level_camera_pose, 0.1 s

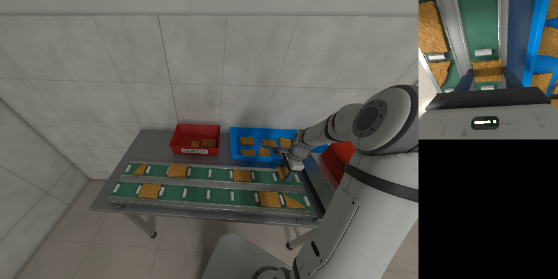R 377 601 395, 0 100 -1, 7 1 100, 69. Base. Head 29 44. Camera 686, 0 69 72, 100 0 0
R594650349500600499507501600069 B500500500 E500500

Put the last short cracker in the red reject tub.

R583647355500600499507501600067
